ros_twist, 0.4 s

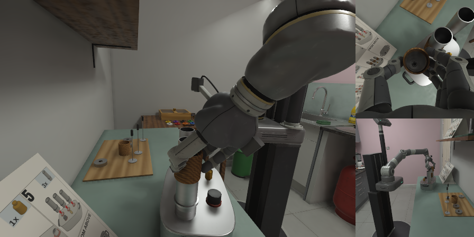R 422 563 246, 42 -44 -79, -72 -70 0, 53, tips 0 -36 175, 30 32 177, 0 40 178, -30 31 177. Base. Camera 446 896 419, 2 -97 -24, -100 -3 4

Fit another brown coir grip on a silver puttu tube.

twist: {linear: {x: -0.001, y: 0.000, z: -0.093}, angular: {x: 0.00, y: 0.00, z: 0.00}}
gripper: {position: 0.039}
thumb: {thumb_x: 0.000, thumb_y: -0.003, thumb_z: 0.003}
index: {index_x: 0.000, index_y: 0.003, index_z: 0.001}
middle: {middle_x: 0.000, middle_y: 0.003, middle_z: 0.001}
ring: {ring_x: 0.000, ring_y: 0.002, ring_z: 0.002}
cmd_vel: {linear: {x: 0.000, y: 0.000}, angular: {z: 0.000}}
